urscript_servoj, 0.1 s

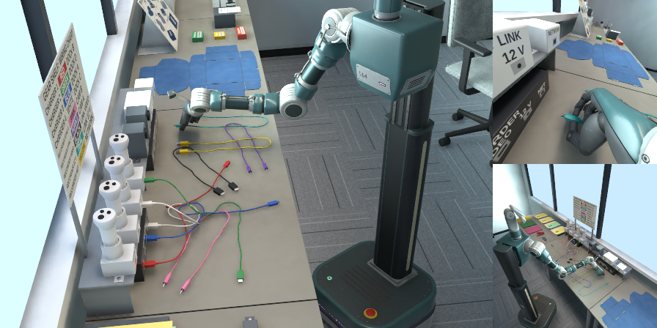R joints 11 24 34 73 -25 -73 101, 406 -656 27, 35 -26 -90, -58 -81 1, 1, tips 18 34 107, 20 56 108, 6 44 63, -10 41 56, -22 42 51. Torso joints 735. Base. Camera 1247 1087 1168, -45 -69 -57, -82 57 -5
servoj([0.1887, 0.4161, 0.5870, 1.2740, -0.4439, -1.2709, 1.7640])
rq_move(252)
set_thumb([0.018, 0.034, 0.107])
set_index([0.020, 0.056, 0.108])
set_middle([0.006, 0.044, 0.063])
set_ring([-0.010, 0.041, 0.056])
set_little([-0.022, 0.042, 0.051])
set_torso([0.735])
set_base([0.000, 0.000, 0.0000])

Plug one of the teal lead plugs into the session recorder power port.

servoj([0.2619, 0.4272, 0.5517, 1.1643, -0.4730, -1.2290, 1.7936])
rq_move(255)
set_thumb([0.019, 0.042, 0.102])
set_index([0.020, 0.048, 0.104])
set_middle([0.006, 0.045, 0.063])
set_ring([-0.010, 0.042, 0.056])
set_little([-0.021, 0.041, 0.051])
set_base([0.000, 0.000, -0.0002])
